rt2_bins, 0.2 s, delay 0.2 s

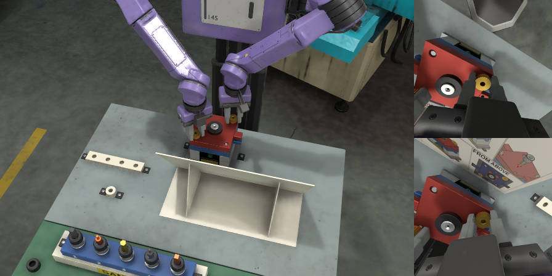R 434 -35 959, 0 0 -100, 67 -74 0, 28. L 338 65 958, 0 0 -100, -32 95 0, 28. Base. Camera 1270 226 1975, -62 -17 -77, -26 97 0

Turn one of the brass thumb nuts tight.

0 128 128 128 128 128 123 137 128 128 128 128 128 123 151 128 128 128
